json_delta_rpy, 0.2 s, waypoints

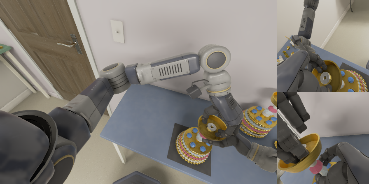R 369 -152 148, -24 88 -41, 97 26 0, 22, tips 16 28 123, 25 63 125, 7 67 125, -10 43 56, -22 42 51. L 363 -145 233, 0 1 -100, 49 87 0, 37, tips 15 -21 124, 24 -73 125, 6 -72 125, -10 -40 61, -22 -40 56. Base. Camera 105 26 628, 60 23 -76, 36 -93 0

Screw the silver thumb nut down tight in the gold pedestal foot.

{"right": {"position": {"x": 0.2, "y": -0.2, "z": -1.6}, "rotation": {"roll": -0.1, "pitch": -0.2, "yaw": 0.0}, "grip": 0.07, "thumb": {"thumb_x": -5.5, "thumb_y": 13.6, "thumb_z": -4.4}, "index": {"index_x": -0.1, "index_y": -2.1, "index_z": -0.5}, "middle": {"middle_x": -0.8, "middle_y": -10.6, "middle_z": -4.3}, "ring": {"ring_x": -0.3, "ring_y": -0.5, "ring_z": -0.2}, "little": {"little_x": 0.4, "little_y": 0.0, "little_z": -0.1}}, "left": {"position": {"x": -0.6, "y": 0.1, "z": -0.1}, "rotation": {"roll": 0.1, "pitch": -0.2, "yaw": 23.7}, "grip": 0.40, "thumb": {"thumb_x": 0.1, "thumb_y": 0.1, "thumb_z": 0.1}, "index": {"index_x": 0.0, "index_y": -0.6, "index_z": 0.0}, "middle": {"middle_x": -0.1, "middle_y": 0.3, "middle_z": 0.1}, "ring": {"ring_x": 0.0, "ring_y": 0.0, "ring_z": 1.1}, "little": {"little_x": 0.1, "little_y": 0.0, "little_z": 1.8}}, "base": {"forward": 0.1, "left": 0.0, "turn_left": 0.0}}
